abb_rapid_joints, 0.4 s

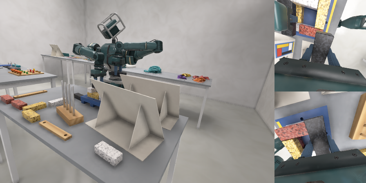R joints 95 -8 -100 60 -82 83 -7, 491 103 160, 2 0 -100, 97 -26 2, 45. L joints 120 54 -109 124 -73 85 -38, 366 201 246, 1 0 -100, -97 25 -1, 45. Torso joints 404. Base. Camera 1350 619 432, -93 -23 -29, -27 96 8
T_ROB_R: MoveAbsJ [94.7,-8.4,-100.0,60.1,-81.9,82.8,-7.4], vmax, fine, tool0;
T_ROB_R: g_MoveTo 44.9;
T_ROB_L: MoveAbsJ [119.5,53.7,-108.5,123.6,-73.2,85.4,-37.9], vmax, fine, tool0;
T_ROB_L: g_MoveTo 44.9;
Set_torso [404.4];
Set_base [0.0,0.0,0.0];

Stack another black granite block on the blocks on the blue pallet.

T_ROB_R: MoveAbsJ [94.4,-7.7,-100.3,61.3,-82.2,82.3,-7.3], vmax, fine, tool0;
T_ROB_R: g_MoveTo 34.9;
T_ROB_L: MoveAbsJ [119.7,53.6,-108.4,123.7,-73.0,85.5,-37.8], vmax, fine, tool0;
T_ROB_L: g_MoveTo 35.0;
